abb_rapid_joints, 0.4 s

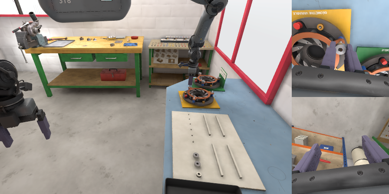R joints 65 56 -95 126 -76 -26 157, 307 -243 259, 0 0 -100, 0 100 0, 94. L joints -8 78 -120 76 37 -1 154, -153 619 98, 0 0 -100, -84 54 0, 23. Torso joints 618. Base. Camera 753 -5 613, -82 25 -52, 30 95 -1
T_ROB_R: MoveAbsJ [64.5,56.1,-94.7,125.5,-76.4,-26.4,156.8], vmax, fine, tool0;
T_ROB_R: g_MoveTo 94.0;
T_ROB_L: MoveAbsJ [-8.0,77.9,-119.5,75.9,36.9,-0.7,154.3], vmax, fine, tool0;
T_ROB_L: g_MoveTo 23.2;
Set_torso [618.3];
Set_base [0.0,0.0,0.0];

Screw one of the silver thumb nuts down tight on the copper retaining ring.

T_ROB_L: MoveAbsJ [-8.8,75.2,-118.8,72.3,36.5,-0.4,155.9], vmax, fine, tool0;
T_ROB_L: g_MoveTo 0.0;
Set_base [-0.1,0.0,0.0];
